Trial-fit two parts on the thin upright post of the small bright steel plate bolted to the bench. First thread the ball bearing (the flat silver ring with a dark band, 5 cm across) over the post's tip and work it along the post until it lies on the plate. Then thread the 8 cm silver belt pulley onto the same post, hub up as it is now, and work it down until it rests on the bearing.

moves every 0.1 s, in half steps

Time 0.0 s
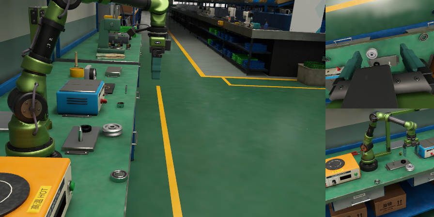C518 R498561528500600500505500400094e436499482

R500500500500500500478
R497504493
R492512479
R486522458
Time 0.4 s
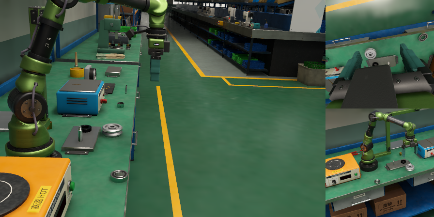C518 R497563525500600500506500400087e434498481

R480532439
R475540423
R472544416
R469546414
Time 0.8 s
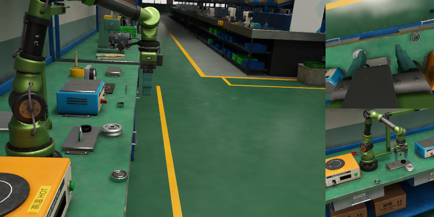C518 R491572508500600500506500400072e426495473

R469546412
R469546412
R469546412
R471548414
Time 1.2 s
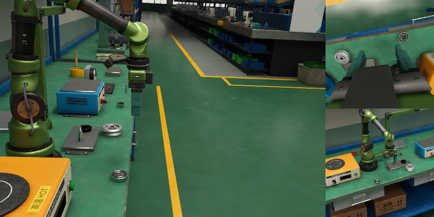C518 R485582489500600500506500400072e418494467

R472552416
R473560422
R474568428
R478574437
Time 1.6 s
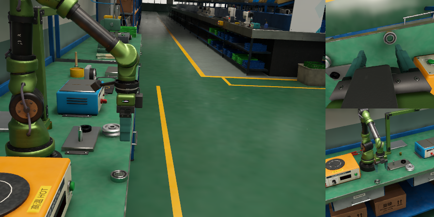C518 R479596472500600500506500400072e415493464

R482580448
R487580462
R492570477
R496554489
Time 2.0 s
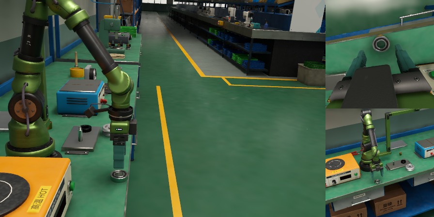C518 R476613465500600500505500400072e426495467

R499536496
R500520498
R500508500
hold
